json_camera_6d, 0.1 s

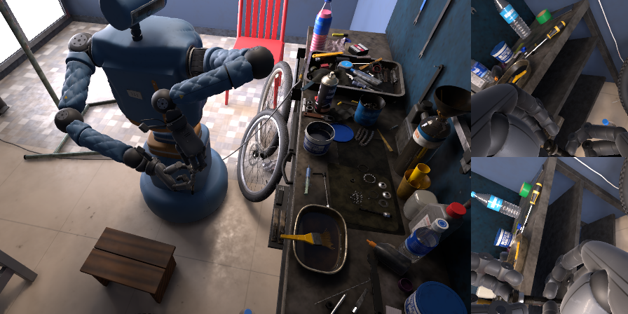R -135 59 987, 97 -20 12, 23 95 -23, 0, tips 18 36 107, 24 52 109, 6 45 63, -14 43 56. L -142 27 947, 0 64 77, -73 -52 44, 25, tips 17 -27 124, 25 -69 124, 6 -68 124, -13 -41 64. Camera 876, 0 -65 -76
{"right": {"position": [-0.135, 0.059, 0.987], "rotation": [0.070, -0.250, -0.966, 0.226, 0.947, -0.229], "gripper": 0.000, "thumb": [0.018, 0.036, 0.107], "index": [0.024, 0.052, 0.109], "middle": [0.006, 0.045, 0.063], "ring": [-0.014, 0.043, 0.056]}, "left": {"position": [-0.142, 0.027, 0.947], "rotation": [-0.680, 0.562, -0.470, -0.733, -0.521, 0.438], "gripper": 0.025, "thumb": [0.017, -0.027, 0.124], "index": [0.025, -0.069, 0.124], "middle": [0.006, -0.068, 0.124], "ring": [-0.013, -0.041, 0.064]}}

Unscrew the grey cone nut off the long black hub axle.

{"right": {"position": [-0.135, 0.059, 0.987], "rotation": [0.070, -0.250, -0.966, 0.226, 0.947, -0.228], "gripper": 0.000, "thumb": [0.024, 0.051, 0.101], "index": [0.023, 0.033, 0.090], "middle": [0.006, 0.045, 0.063], "ring": [-0.013, 0.043, 0.056]}, "left": {"position": [-0.143, 0.026, 0.948], "rotation": [-0.926, 0.290, -0.240, -0.376, -0.710, 0.595], "gripper": 0.024, "thumb": [0.017, -0.027, 0.124], "index": [0.025, -0.068, 0.125], "middle": [0.006, -0.067, 0.124], "ring": [-0.013, -0.040, 0.066]}}
